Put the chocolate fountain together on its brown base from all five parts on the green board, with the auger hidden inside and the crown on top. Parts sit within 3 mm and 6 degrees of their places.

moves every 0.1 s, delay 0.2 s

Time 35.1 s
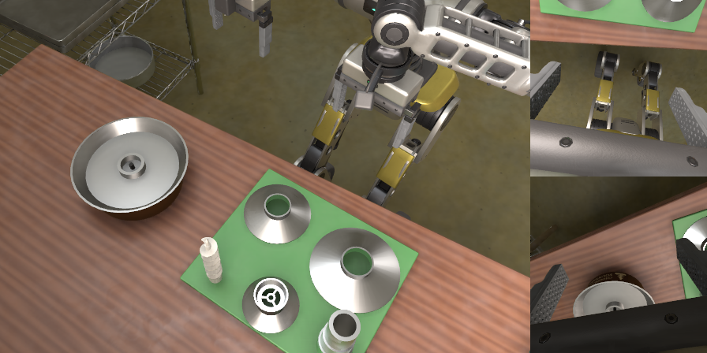C558 R482655431500600500577500436110e462612499 L538655378500600500423500564110e606617364

hold
B501500505
B504500518
R500500499 B507500535
B510500550
L501500499 B512501561
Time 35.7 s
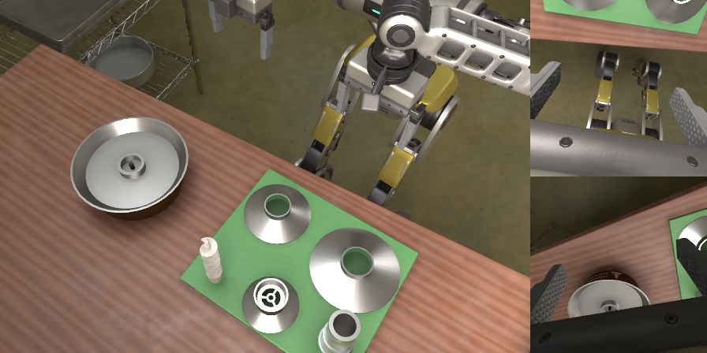C558 R483655425500600500580500440110e460612492 L542654376500600500420500559110e611617364

R501500499 B513501566
B513501565
L501500500 B512501558
B510500547
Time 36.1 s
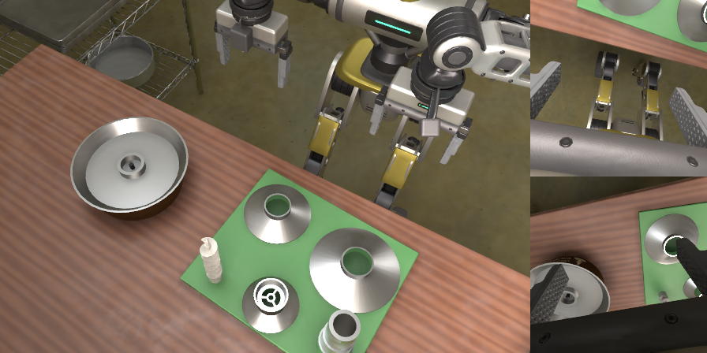C558 R492655404500600500590500457110e456612465 L558655366500600500410500543110e628617369

B507500532
R499500501 L499500501 B503500515
R499500502 L498500501
hold
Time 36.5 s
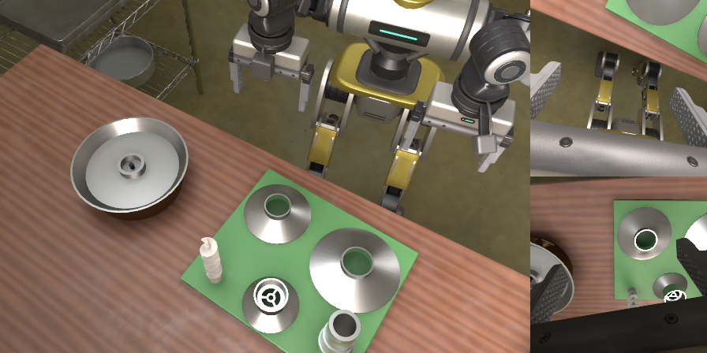C558 R497655393500600500594500467110e455612450 L568655363500600500406500533110e637617372

hold
R500500499
hold
hold
